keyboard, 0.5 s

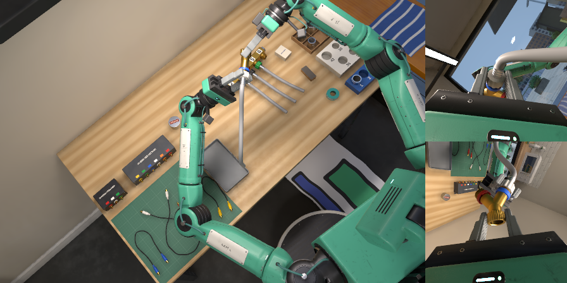R -2 970 654, -68 48 -55, -5 -78 -62, 33. L -11 987 583, 82 -54 19, 55 83 -3, 33. Camera 2332, -10 93 36, 99 11 0

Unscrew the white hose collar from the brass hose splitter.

R> x33 L> a1 k1 l5 x8
